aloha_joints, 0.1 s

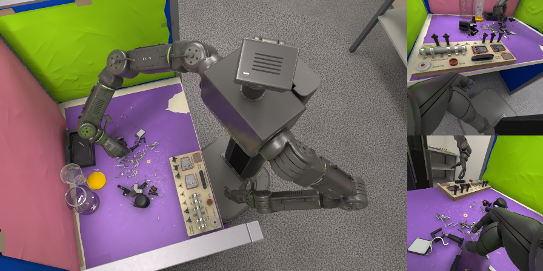R joints 52 49 -87 63 123 -72 -84, 402 -282 54, -41 1 -91, 3 100 0, 11, tips 13 23 105, 12 56 106, 5 37 62, -8 34 55, -18 33 50. L joints -48 41 -17 126 45 -42 19, 121 127 41, -48 -49 -73, -88 30 38, 81, tips 13 10 103, 18 -89 104, 3 -90 105, -11 -90 102, -24 -88 86. Torso joints 806. Base. Camera 457 249 1385, -25 -26 -93, -79 61 4
[-0.838, 0.722, -0.303, 2.199, 0.788, -0.737, 0.333, 1.00, 0.013, 0.010, 0.103, 0.018, -0.089, 0.104, 0.003, -0.090, 0.105, -0.011, -0.090, 0.102, -0.024, -0.088, 0.086, 0.902, 0.857, -1.516, 1.103, 2.153, -1.251, -1.467, 0.14, 0.013, 0.023, 0.105, 0.012, 0.056, 0.106, 0.005, 0.037, 0.062, -0.008, 0.034, 0.055, -0.018, 0.033, 0.050, 0.806, 0.000, 0.000, 0.000]

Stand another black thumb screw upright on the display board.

[-0.838, 0.722, -0.303, 2.200, 0.789, -0.737, 0.333, 1.00, 0.013, 0.010, 0.103, 0.018, -0.089, 0.104, 0.003, -0.090, 0.105, -0.011, -0.090, 0.102, -0.024, -0.088, 0.086, 0.889, 0.861, -1.523, 1.116, 2.144, -1.237, -1.467, 0.14, 0.013, 0.023, 0.105, 0.012, 0.056, 0.106, 0.005, 0.037, 0.062, -0.008, 0.034, 0.055, -0.018, 0.033, 0.049, 0.806, 0.000, 0.000, 0.000]
